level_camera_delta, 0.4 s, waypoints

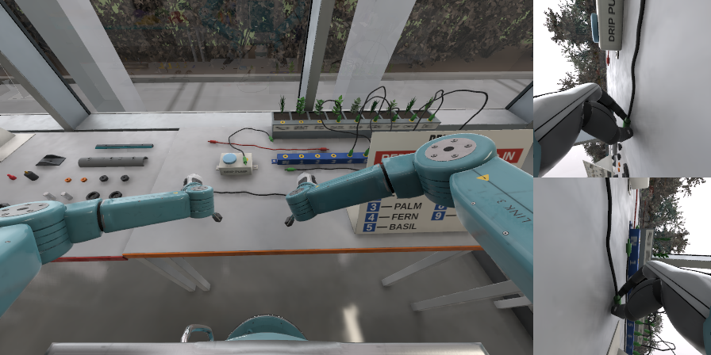R 178 541 402, 67 70 26, -29 -8 96, 6, tips 12 31 125, 15 61 126, 6 43 74. L -287 541 384, -70 70 9, -5 8 -100, 7, tips 11 -31 124, 15 -62 126, 7 -43 74. Base. Head 0 50. Camera 553, 0 76 64, 100 0 0

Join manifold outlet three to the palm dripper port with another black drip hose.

R501503501500500500494t504507499i502491499m500500499 L499503500500500500493t504494500i501508500m500500500 B500500500
